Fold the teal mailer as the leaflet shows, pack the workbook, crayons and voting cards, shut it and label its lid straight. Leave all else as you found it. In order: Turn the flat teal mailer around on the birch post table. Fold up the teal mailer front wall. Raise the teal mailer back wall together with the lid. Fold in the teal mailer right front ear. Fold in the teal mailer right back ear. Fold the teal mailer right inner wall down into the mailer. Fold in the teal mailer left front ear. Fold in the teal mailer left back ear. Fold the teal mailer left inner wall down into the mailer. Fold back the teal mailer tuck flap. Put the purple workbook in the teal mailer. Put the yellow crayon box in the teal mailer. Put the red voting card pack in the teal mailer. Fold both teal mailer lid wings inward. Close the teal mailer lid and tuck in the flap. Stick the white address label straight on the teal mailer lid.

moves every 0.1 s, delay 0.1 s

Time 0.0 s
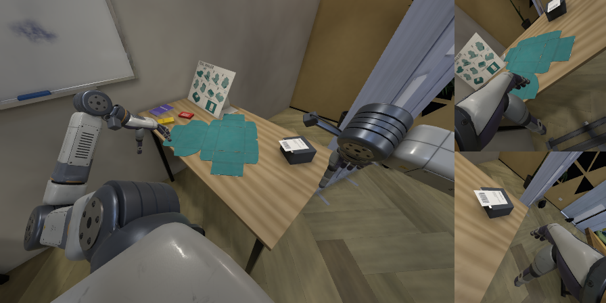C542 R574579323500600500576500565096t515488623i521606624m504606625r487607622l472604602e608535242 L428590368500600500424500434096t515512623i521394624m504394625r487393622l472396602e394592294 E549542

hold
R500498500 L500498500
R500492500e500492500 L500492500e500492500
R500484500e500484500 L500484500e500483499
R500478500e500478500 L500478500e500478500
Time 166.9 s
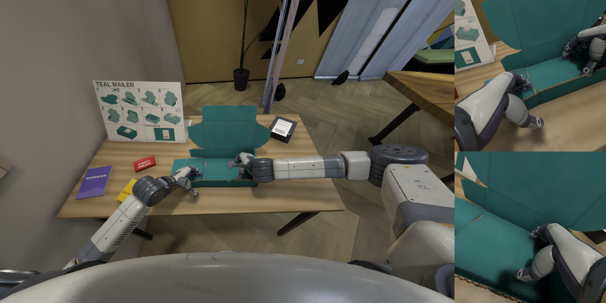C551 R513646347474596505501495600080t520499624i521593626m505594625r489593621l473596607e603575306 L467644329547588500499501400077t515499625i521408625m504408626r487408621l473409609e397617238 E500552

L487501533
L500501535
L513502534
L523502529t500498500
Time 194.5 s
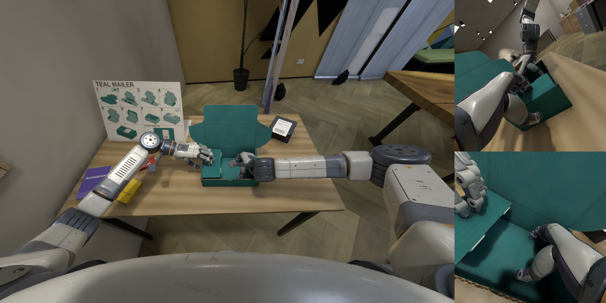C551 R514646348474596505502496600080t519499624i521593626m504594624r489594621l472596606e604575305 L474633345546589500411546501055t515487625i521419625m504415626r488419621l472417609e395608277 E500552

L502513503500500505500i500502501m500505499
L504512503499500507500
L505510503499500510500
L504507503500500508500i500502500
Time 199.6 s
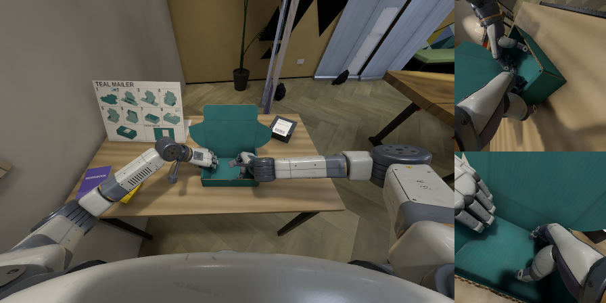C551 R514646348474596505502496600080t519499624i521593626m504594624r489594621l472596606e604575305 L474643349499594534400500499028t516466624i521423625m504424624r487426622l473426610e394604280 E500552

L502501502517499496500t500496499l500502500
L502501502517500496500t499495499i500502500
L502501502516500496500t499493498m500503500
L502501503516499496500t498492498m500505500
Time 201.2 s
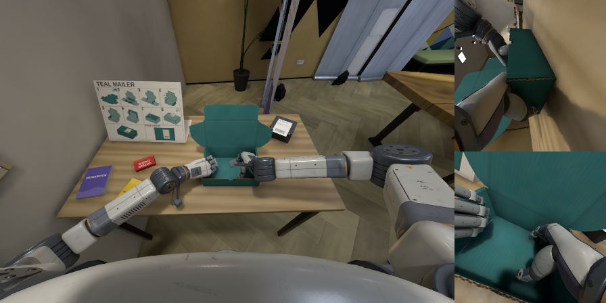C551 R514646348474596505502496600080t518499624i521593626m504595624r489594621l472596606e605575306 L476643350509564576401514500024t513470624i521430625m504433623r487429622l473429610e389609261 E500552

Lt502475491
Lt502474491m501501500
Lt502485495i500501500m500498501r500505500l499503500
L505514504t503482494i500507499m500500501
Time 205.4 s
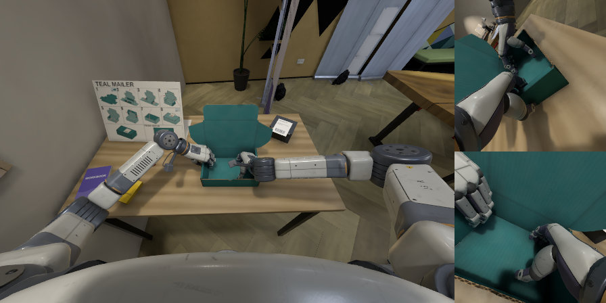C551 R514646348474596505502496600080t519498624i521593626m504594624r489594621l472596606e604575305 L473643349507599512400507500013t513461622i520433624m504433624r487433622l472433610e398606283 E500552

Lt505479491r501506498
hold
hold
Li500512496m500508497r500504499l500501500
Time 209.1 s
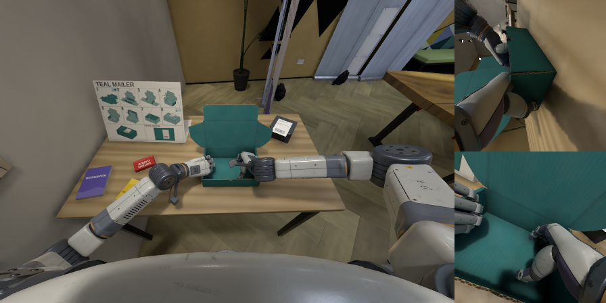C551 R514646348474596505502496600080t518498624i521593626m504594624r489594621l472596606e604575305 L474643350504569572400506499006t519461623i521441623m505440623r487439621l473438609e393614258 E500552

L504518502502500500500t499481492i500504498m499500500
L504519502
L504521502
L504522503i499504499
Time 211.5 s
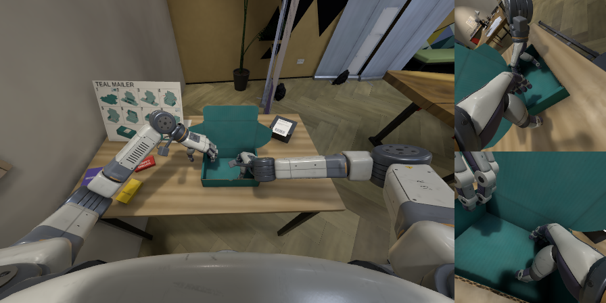C551 R514646348474596505502496600080t518498624i521593626m504594624r489594621l472596606e604575305 L473624346500600501400500500070t515496625i521411625m504411625r487410622l473408608e400602290 E500552

hold
hold
L498497504498496498500t500496500i500506500m500506500r500506500l500505501
L497490504495492496500t500490500i500512500m500512500r500512500l500512501
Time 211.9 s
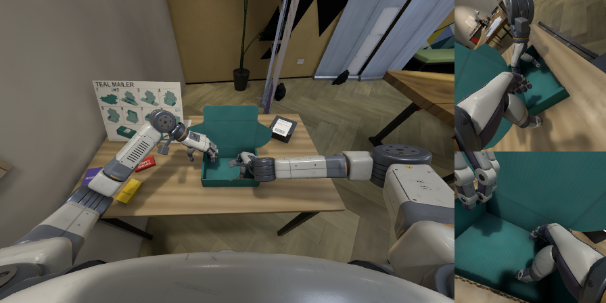C551 R514646348474596505502496600080t518498624i521593626m504594624r489594621l472596606e604575305 L473623346501600500400501498069t515495625i521412625m504412625r487411622l473410609e401602291 E500552

L495484505493489495500t500490500i500512500m500512500r500512500l500512500
L495481506491487494500t500490500i500505500m500505500r500505500l500508500
L494480506491486493500t500493500i500504500m500505500r500505500
L494479505491485492500t500495499i500505499m500503499
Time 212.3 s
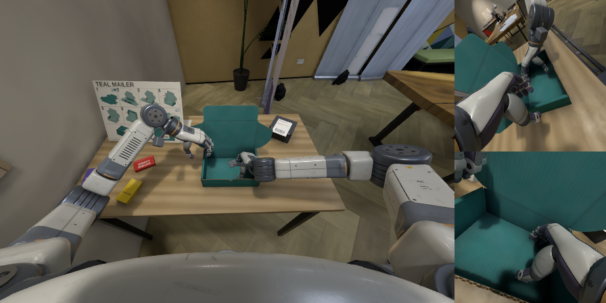C551 R514646348474596505502496600080t518498624i521593626m504594624r489594621l472596606e604575305 L471615347511599489403509479046t515483625i521423625m504423625r487422622l473422609e399601290 E500552

L494479505491485493500t500498500i500503500m500503500l500501500
L494480506491486493500t501492499i500504500m500502500
L494480506491486493500t501483497i500508499m500504500e498501497
L494480505490486492500t500501500i500499500m500499500
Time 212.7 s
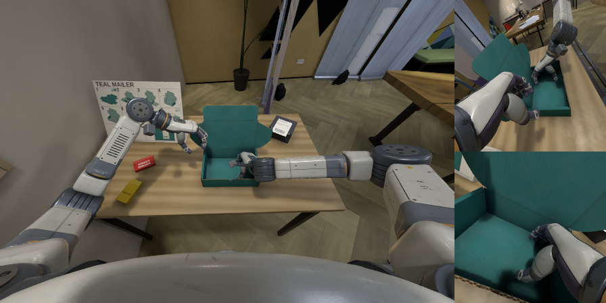C551 R514646348474596505502496600080t518498624i521593626m504594624r489594621l472596606e604575305 L469606347523595481410514459036t515477624i521428625m504426625r487425622l473423609e397601289 E500552

L495480505490486492500m500499500
L494480505491485493500
L494480505491485493500
L494480505491486493500
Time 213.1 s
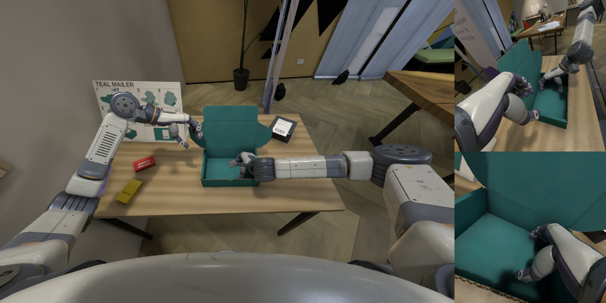C551 R514646348474596505502496600080t518498624i521593626m504594624r489594621l472596606e604575305 L467596348538589476423517439039t515480624i521426625m504426625r487425622l473423609e395601287 E500552

L494480506491486493500
L495481506491486493500
L495482508490485493500
L496484510490485493500
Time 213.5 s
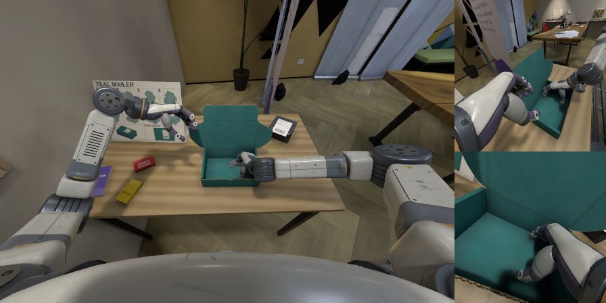C551 R514646348474596505502496600080t518498624i521593626m504594624r489594621l472596606e604575305 L465587349553581474439515422040t515481624i521426625m504426625r487425622l473423609e393600286 E500552

L497486513491486492500
L497488514491486493500
L498490517491485493500
L499492519491485493500
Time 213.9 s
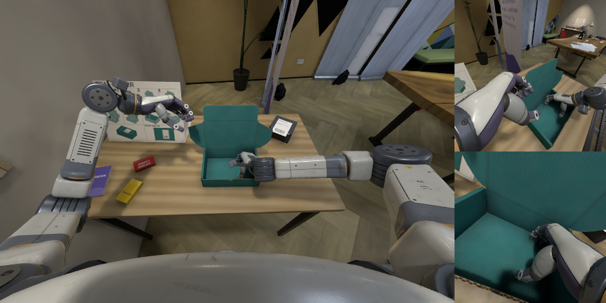C551 R514646348474596505502496600080t518498624i521593626m504594624r489594621l472596606e604575305 L464579354568570478462508408040t515481624i521426625m504426625r487425622l473423609e392599286 E500552

L500494522491486493500
L501495523491486493500
L502496524491485492500
L503498525491485493500
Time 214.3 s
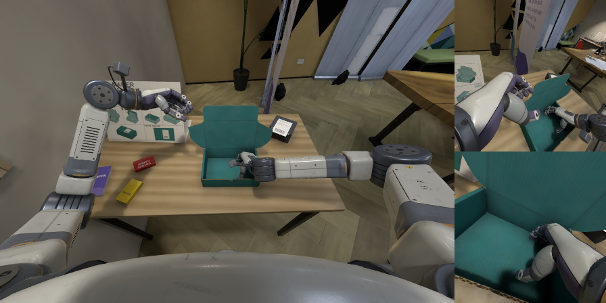C551 R514646348474596505502496600080t518498624i521593626m504594624r489594621l472596606e604575305 L465575362579559485483498401040t515481624i521426625m504426625r487425622l473423609e394599288 E500552

L508501525491486493500
L516506523492487493500
L530515516494490495500
L540523508
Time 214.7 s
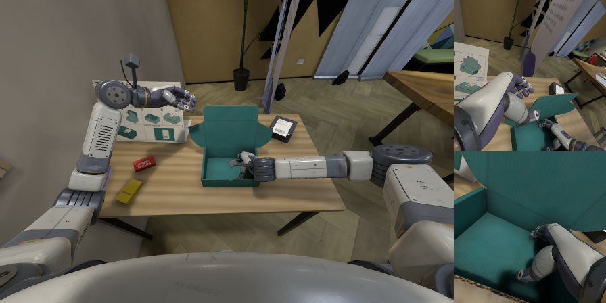C551 R514646348474596505502496600080t518498624i521593626m504594624r489594621l472596606e604575305 L470576370586550494500489401040t515481624i521426625m504426625r487425622l473423609e399601290 E500552

L538522503
L528517502
L514511502
hold
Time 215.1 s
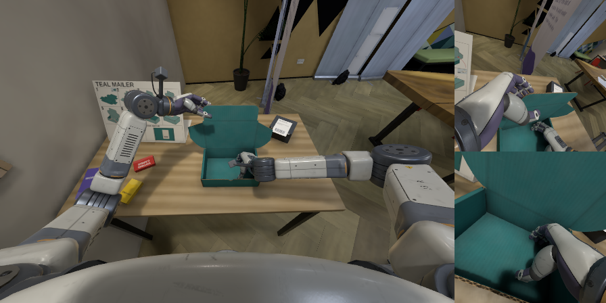C551 R514646348474596505502496600080t518498624i521593626m504594624r489594621l472596606e604575305 L484583370587550495501487401040t515481624i521426625m504426625r487425622l473423609e407606291 E500552

hold
hold
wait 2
L500502505
hold
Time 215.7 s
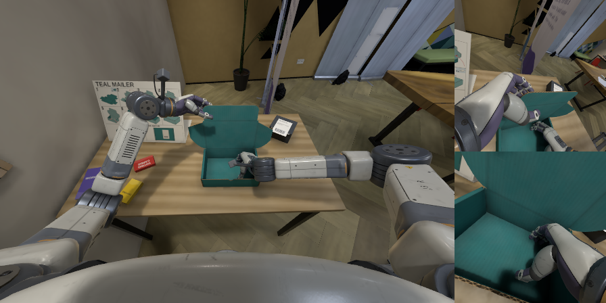C551 R514646348474596505502496600080t518498624i521593626m504594624r489594621l472596606e604575305 L484583371587550495502487401040t515481624i521426625m504426625r487425622l473423609e407606291 E500552

hold
hold
Lt500495500i500505500m500505500r500505500l500504500
hold
Lt500495500i500505500r500505500l500504500
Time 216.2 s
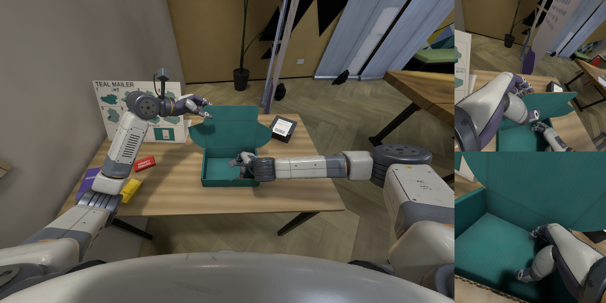C551 R514646348474596505502496600080t518498624i521593626m504594624r489594621l472596606e604575305 L484583371587550495502487401035t515478624i521428625m504429625r487428622l473425609e407606291 E500552

Lt500496500i500505500m500505500r500505500l500504500
Lt500496500i500505500r500505500l500504500
Lt500496500i500505500m500505500r500505500l500505500
Lt500496500i500505500m500505500r500505500l500505500
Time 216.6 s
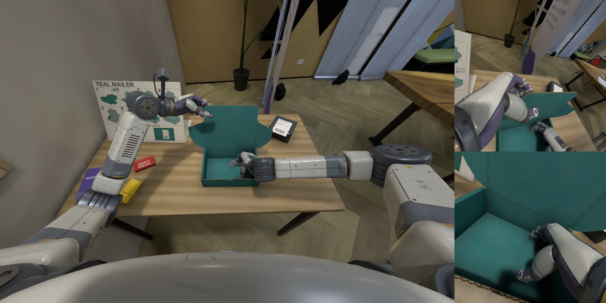C551 R514646348474596505502496600080t518498624i521593626m504594624r489594621l472596606e604575305 L484583371587550495502487401024t515473624i521435625m504434625r487434622l473430609e407606291 E500552

Lt500496500i500505500m500505500r500505500l500505500
Lt500496500i500505500m500505500r500505500l500505500
Lt500496500i500505500m500505500r500505500l500505500
Lt500495500i500505500m500505500r500505500l500506500
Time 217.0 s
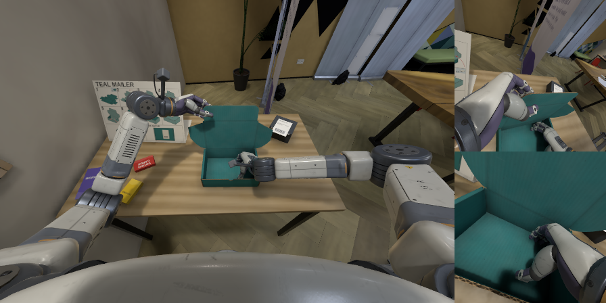C551 R514646348474596505502496600080t518498624i521593626m504594624r489594621l472596606e604575305 L484583371587550495502487401013t515468624i521441625m504440625r487440622l473437609e407606291 E500552

Lt500495500i500505500m500505500r500505500l500506500
Lt500495500i500506500m500505500r500506500l500506500
Lt500495500i500505500m500505500l500506500
Lt500495500m500504500
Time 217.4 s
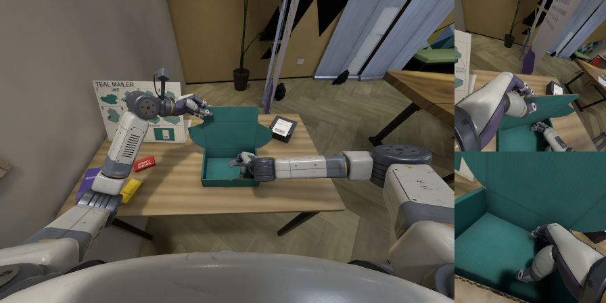C551 R514646348474596505502496600080t518498624i521593626m504594624r489594621l472596606e604575305 L484583371587550495502487401001t515463625i521447626m504447626r487447622l473445610e407606291 E500552

Lt500494498i500503498m500501499l500506500
Lt501486494i499507497m501502498r501503499
Lt502478490i499511495m501505497r501504498l500503499
Lt502477490r501504498l501502499
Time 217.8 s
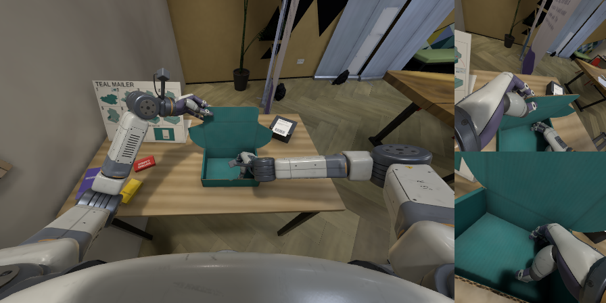C551 R514646348474596505502496600080t518498624i521593626m504594624r489594621l472596606e604575305 L484583371586550495501488401000t515462624i521449625m504448625r487448622l472449610e407606291 E500552

L501502503499499500500i499512495m500506497l501503499
Ll501502499
hold
Ll502502499
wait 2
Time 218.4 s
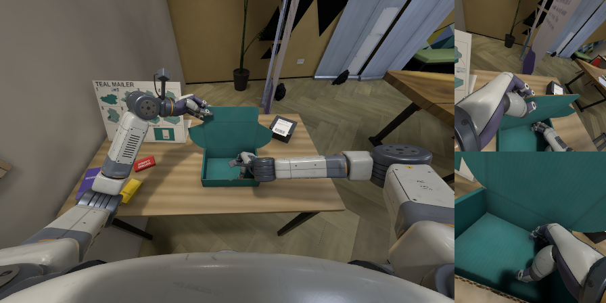C551 R514646348474596505502496600080t518498624i521593626m504594624r489594621l472596606e604575305 L484583371586550495502487401000t516461624i522449625m504448625r487448622l473449609e407606291 E500552

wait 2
L501501501507500500500
L501501499514500500500
L501502498517500500500
L501503499517500501500
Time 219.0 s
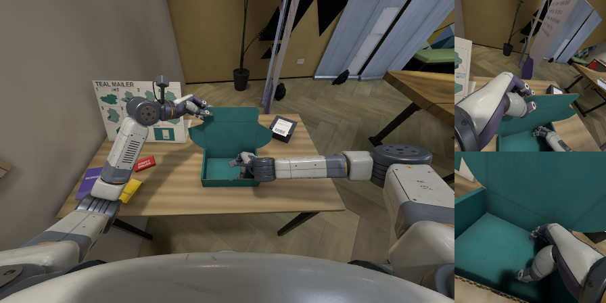C551 R514646348474596505502496600080t518498624i521593626m504594624r489594621l472596606e604575305 L484583370587550502502501400000t516461624i522448625m504449625r488449621l473450609e407608288 E500552

L501504500517500501500
L501505500516500500500i497514494m501504498r500501500l499500500
L501506500516500500500
L502507500517500501500
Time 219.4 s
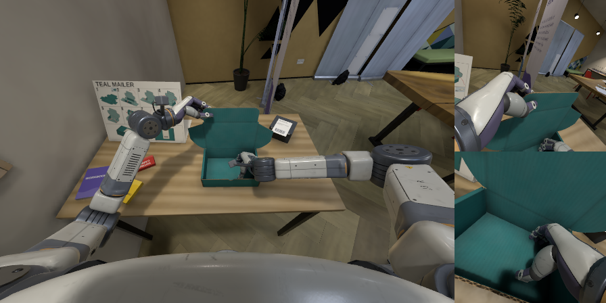C551 R514646348474596505502496600080t518498624i521593626m504594624r489594621l472596606e604575305 L484583369586548516502529404000t517460624i520446626m505449624r488451621l473451609e406614279 E500552

L501509501517500501500
L501510501516500501500t500481492i500517492r500501499
L502511501516500501500
L502512501516500501500
